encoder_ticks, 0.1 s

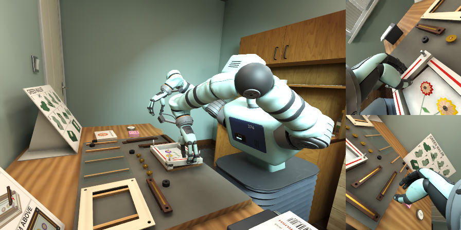R joints 149 105 -101 131 -117 90 -150, 487 -281 974, 0 0 -100, 100 0 0, 26, tips 13 20 104, 18 59 106, 3 59 105. L joints 141 31 -104 94 -111 130 -56, 489 38 872, 1 1 -100, 1 -100 0, 24, tips 13 -22 104, 18 -58 105, 4 -59 105. Torso joints 86. Base. Camera 783 514 1131, -43 -88 -19, -90 43 5
3747,3248,899,3538,714,3074,341,26,13,20,104,18,59,106,3,59,105,3655,2396,865,3118,788,3532,1416,24,13,-22,104,18,-58,105,4,-59,105,86,0,0,2048

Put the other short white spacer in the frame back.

3747,3248,899,3538,714,3074,341,26,13,20,105,18,59,106,3,59,105,3654,2393,859,3096,789,3529,1396,24,12,-19,105,18,-55,106,4,-55,106,86,0,0,2048
